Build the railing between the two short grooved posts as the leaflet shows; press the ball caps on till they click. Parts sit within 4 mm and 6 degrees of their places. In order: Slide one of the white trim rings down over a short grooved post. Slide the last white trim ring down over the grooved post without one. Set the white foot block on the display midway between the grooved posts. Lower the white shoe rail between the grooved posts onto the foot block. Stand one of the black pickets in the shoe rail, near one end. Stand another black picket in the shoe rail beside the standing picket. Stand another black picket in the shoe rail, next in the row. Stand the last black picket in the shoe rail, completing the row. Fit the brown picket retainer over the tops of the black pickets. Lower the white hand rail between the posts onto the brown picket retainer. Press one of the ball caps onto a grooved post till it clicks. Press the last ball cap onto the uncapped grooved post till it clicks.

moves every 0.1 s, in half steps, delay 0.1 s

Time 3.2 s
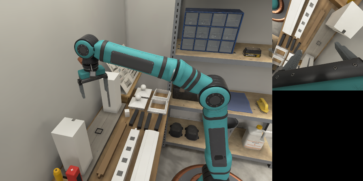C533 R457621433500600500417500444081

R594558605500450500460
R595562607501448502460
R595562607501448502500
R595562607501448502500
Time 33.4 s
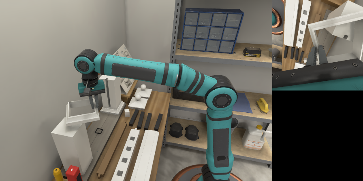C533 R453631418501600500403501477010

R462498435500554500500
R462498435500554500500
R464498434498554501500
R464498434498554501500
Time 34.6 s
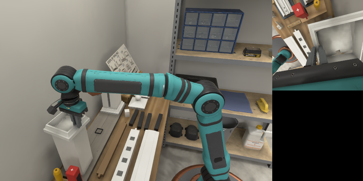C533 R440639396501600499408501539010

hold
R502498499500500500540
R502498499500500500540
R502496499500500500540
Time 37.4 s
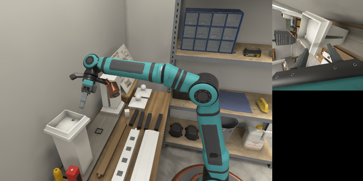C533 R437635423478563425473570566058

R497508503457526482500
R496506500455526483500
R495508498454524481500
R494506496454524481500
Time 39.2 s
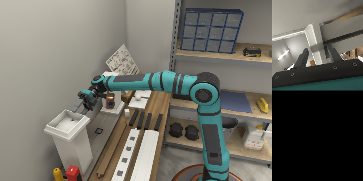C533 R431641415462522410509597520058

hold
R504496499500500500476
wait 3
R502494499
R503490501
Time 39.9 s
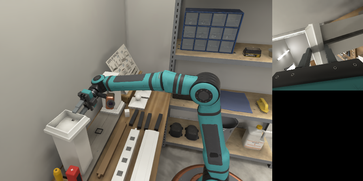C533 R431641415462522410509597520040

R500488500500496500490
R498488501500488500500
R493492503498478501500
R491496504498472501500
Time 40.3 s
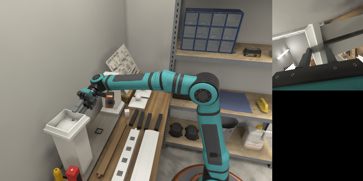C533 R430639416466523409508597521040

R491496504498474501500
hold
hold
hold
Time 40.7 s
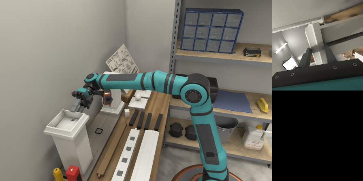C533 R429639416477522405506597521040

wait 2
R502500499
R502504499501500502500
R502512499
R502520499
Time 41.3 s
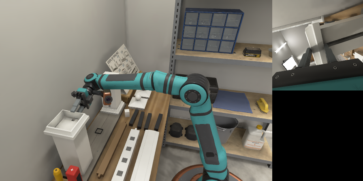C533 R429640416477522405505597522040

R502532499
R502540499
R502534499
hold
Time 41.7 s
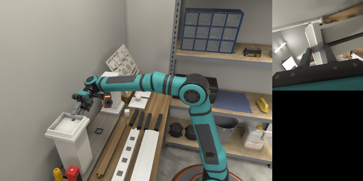C533 R429646416477522405505597522040

R504506499
hold
hold
R504496499500500500500
R504496499500500500510
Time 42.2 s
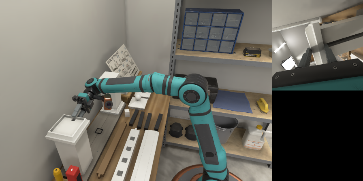C533 R429647416477523405505597522040

R504496499500500500504
hold
hold
R503496501
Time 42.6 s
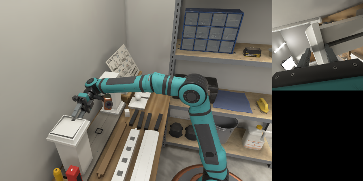C533 R429647416477523405505597522044

R504496505
R506498510
R506508510
R507524506
R503556503
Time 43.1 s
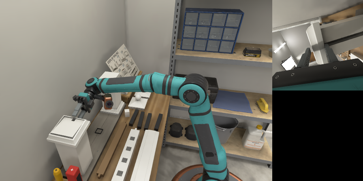C533 R429648417477523405505597522044

R503588501
R502612499
R502622499
R504626499
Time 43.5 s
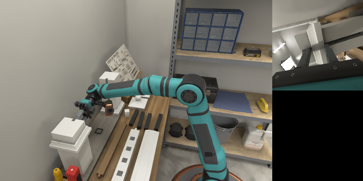C533 R429663418477522405505598522044

R504626499
R504626499
R504626499
R504626499
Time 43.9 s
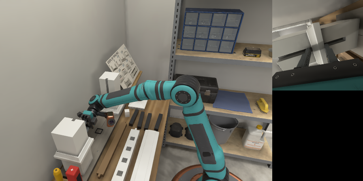C533 R429683417477522405505598521044

R502622499
R503610501504500500500
R503590501510500498500
R503568503516500496500
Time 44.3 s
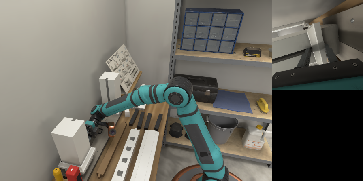C533 R429701418477523406505597523044

R504550505524500495500
R505534507528500494500
R505522507531500492500
R504510505526500494500
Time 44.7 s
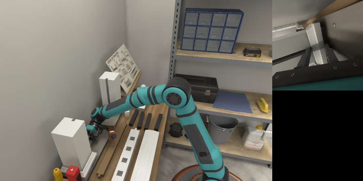C533 R429708418477536409508593535044

R503502503516500496500
hold
hold
hold
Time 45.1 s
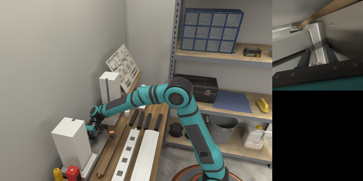C533 R430709419478542412510591541044

hold
R517472528503500501500
R534452555508500503500
R567444579521502509500
R592456589533502513500
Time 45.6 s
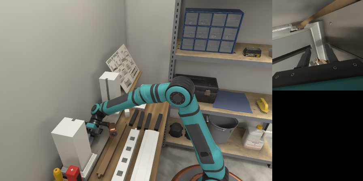C533 R433704425477545413508589544044

R612470592542502516500
R618480596547502516500
R618486601551500515500
R616492608553500514500
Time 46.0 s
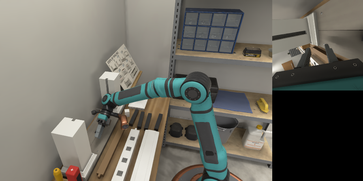C533 R450700439472560425502578563044

R610496614553500514500
R606498620552500512500
R602502626553498510500
R596504633552498508500
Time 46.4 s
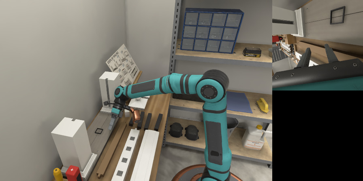C533 R466700457467576444497559581044

R591504637553496505500
R586502641553496503500
R575500647553494503500
R564494651553492503500
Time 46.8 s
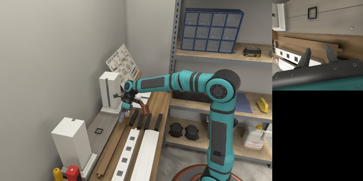C533 R479701478466587465493535593044

R545488656552490502500
R524484653552488502500
R507500636545488500500
R499520610537490501500
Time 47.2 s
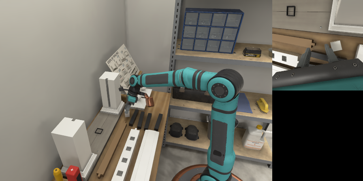C533 R484699501466593486487510599044

R497524570523494500500
R497518537
hold
hold
